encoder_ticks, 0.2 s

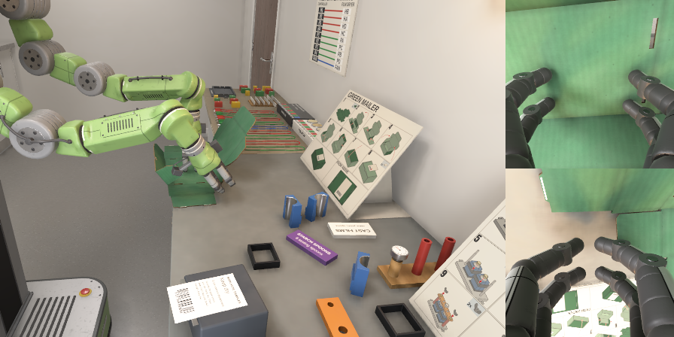R joints 7 1 38 66 45 -88 -80, 655 -185 900, 54 26 -80, -20 96 17, 10, tips 18 -13 147, 18 13 147, -18 13 146, -18 -13 146. L joints -18 13 47 37 41 -119 -33, 568 38 867, 1 -1 -100, 2 100 -1, 80, tips 19 48 147, 18 -48 147, -18 -48 147, -18 47 146. Torso joints 744. Base. Camera 539 -1066 1353, 20 89 -41, 98 -18 7
2125,2064,2478,2804,2563,1044,1142,10,18,-13,147,18,13,147,-18,13,146,-18,-13,146,1842,2201,2587,2464,2511,689,1677,80,19,48,147,18,-48,147,-18,-48,147,-18,47,146,744,0,0,2048

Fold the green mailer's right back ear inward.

2125,2064,2455,2796,2553,1080,1113,10,18,-13,146,18,14,147,-18,13,146,-18,-13,146,1838,2198,2585,2463,2508,689,1680,88,19,48,147,18,-57,147,-18,-48,147,-18,44,147,743,0,0,2048
